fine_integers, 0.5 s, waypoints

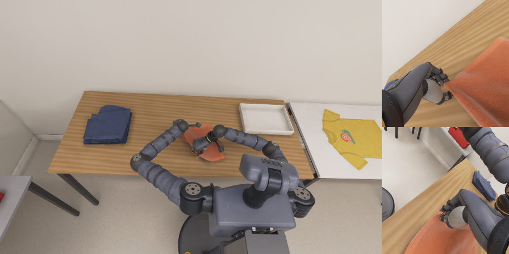R 409 170 93, 0 0 -100, -23 97 0, 1, tips 14 34 125, 22 50 126, 1 50 126, -13 47 122, -27 49 109. L 605 281 58, 2 1 -100, -99 -16 -2, 21, tips 15 -26 125, 21 -61 125, 4 -62 126, -12 -63 121, -28 -71 110. Base. Camera -177 284 1152, 60 -5 -80, 1 -100 7
40944,17015,9298,3618,-31195,-12,115,1358,3411,12486,2155,5010,12561,137,5043,12636,-1258,4689,12192,-2737,4896,10895,60483,28067,5825,-23838,20201,-155,2112,1498,-2573,12453,2122,-6120,12539,352,-6250,12555,-1214,-6336,12148,-2758,-7146,10953,0,0,0

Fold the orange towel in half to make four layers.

40938,17018,9303,3623,-31195,-6,0,2032,7605,10298,1792,2618,11348,492,3879,11959,-1252,4750,12182,-2710,4930,10870,61249,28171,5851,-23840,20196,-167,245,1501,-3555,12459,2139,-5152,12550,388,-5173,12580,-1215,-5366,12154,-2769,-6066,10956,0,0,0
